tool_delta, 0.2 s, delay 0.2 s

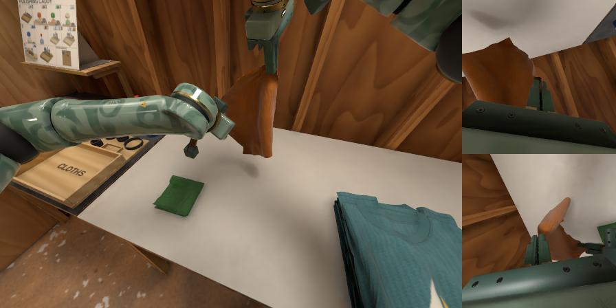R 96 112 423, 24 91 34, -47 41 -78, 3. L -29 248 415, 19 54 82, -77 -43 46, 2. Base. Head 0 43. Camera 1308, 0 68 73, 100 0 0

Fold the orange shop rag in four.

R503512503498493487497 L502521477512512522499 B500500500
